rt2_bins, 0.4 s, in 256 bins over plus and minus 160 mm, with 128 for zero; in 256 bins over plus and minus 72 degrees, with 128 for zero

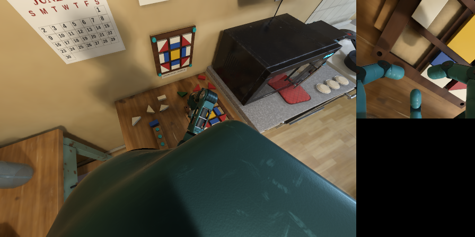R 282 -410 54, 0 0 -100, -96 28 0, 40, tips 0 -28 137, 25 14 137, -25 14 137. Base. Head -46 62. Camera 74 -47 742, 32 -33 -89, -72 -69 0

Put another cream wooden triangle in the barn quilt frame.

0 193 176 133 129 128 153 186 128 128 128 128 128 128 128 128 128 128 128 128 128 128
